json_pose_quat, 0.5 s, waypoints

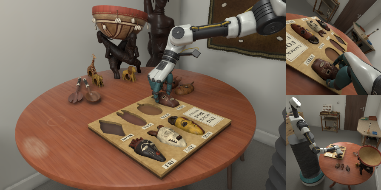R 401 -438 36, 2 2 -100, 77 63 2, 32, tips 14 13 124, 15 74 125, 7 45 63, -10 43 56, -22 42 51. Base. Camera 526 381 436, -6 -90 -42, -100 8 -4
{"arm": {"position": [0.401, -0.438, 0.036], "rotation": [0.003, 0.428, 0.904, 0.011], "gripper": 0.032, "thumb": [0.014, 0.013, 0.124], "index": [0.015, 0.074, 0.125], "middle": [0.007, 0.045, 0.063], "ring": [-0.010, 0.043, 0.056], "little": [-0.022, 0.042, 0.051]}, "base": [0.000, 0.000, 0.000]}

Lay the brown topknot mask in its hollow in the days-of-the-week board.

{"arm": {"position": [0.401, -0.437, 0.041], "gripper": 0.040, "thumb": [0.015, 0.006, 0.124], "index": [0.015, 0.083, 0.125], "middle": [0.007, 0.045, 0.064], "ring": [-0.010, 0.043, 0.057], "little": [-0.021, 0.041, 0.051]}}
